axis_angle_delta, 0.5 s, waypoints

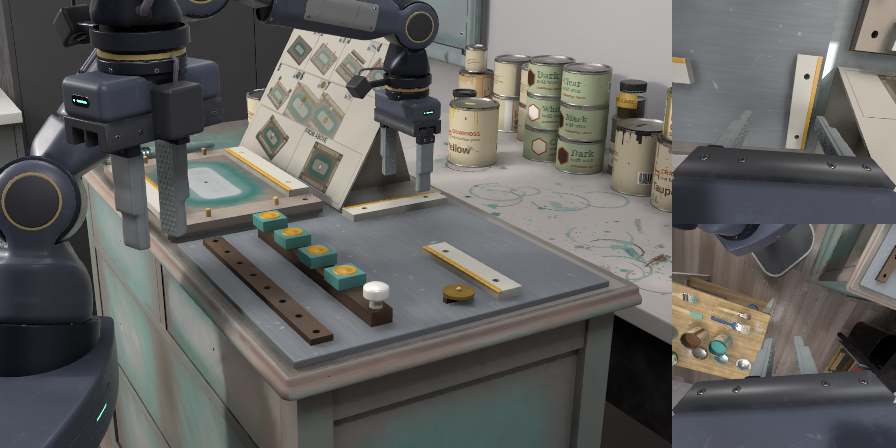R 353 -184 237, -1 0 -100, 50 86 -1, 26. L 498 496 74, 0 1 -100, -59 81 1, 84. Base. Camera 587 -814 480, -14 93 -35, 99 14 -1

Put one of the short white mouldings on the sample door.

right position: 0.0 0.0 0.0; rotation: 0.71 0.71 -0.04 0.1
left position: -0.6 0.9 -5.1; rotation: -0.33 -0.25 -0.91 1.1
base: 0.0 0.0 0.0
